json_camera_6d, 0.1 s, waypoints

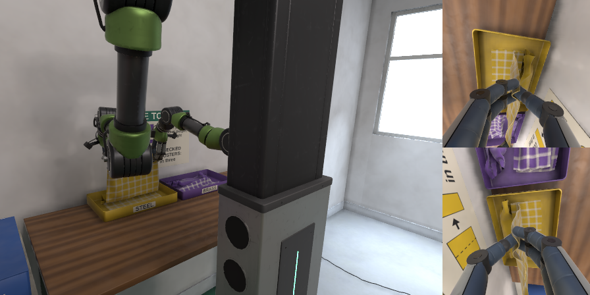R -304 49 1216, -23 94 25, 64 34 -69, 0, tips 0 -4 145, 12 3 147, -12 4 148. L -452 71 1076, -3 90 44, -70 -33 64, 0, tips 0 3 146, 12 -4 147, -12 -4 147. Base. Camera 1344, 4 -98 -21
{"right": {"position": [-0.304, 0.049, 1.216], "rotation": [0.736, -0.002, 0.677, 0.636, 0.344, -0.691], "gripper": 0.000, "thumb": [0.000, -0.004, 0.145], "index": [0.012, 0.003, 0.147], "middle": [-0.012, 0.004, 0.148]}, "left": {"position": [-0.452, 0.071, 1.076], "rotation": [-0.716, 0.288, -0.636, -0.697, -0.331, 0.636], "gripper": 0.000, "thumb": [0.000, 0.003, 0.146], "index": [0.012, -0.004, 0.147], "middle": [-0.012, -0.004, 0.147]}, "base": [0.000, 0.000, 0.000]}

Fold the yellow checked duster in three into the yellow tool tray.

{"right": {"position": [-0.297, 0.065, 1.212], "rotation": [0.745, 0.000, 0.667, 0.634, 0.311, -0.709], "gripper": 0.000, "thumb": [0.000, 0.021, 0.130], "index": [0.012, -0.016, 0.136], "middle": [-0.012, -0.019, 0.134]}, "left": {"position": [-0.446, 0.086, 1.072], "rotation": [-0.718, 0.287, -0.633, -0.696, -0.298, 0.654], "gripper": 0.000, "thumb": [0.000, -0.024, 0.129], "index": [0.012, 0.017, 0.136], "middle": [-0.012, 0.017, 0.136]}, "base": [0.000, 0.001, 0.000]}
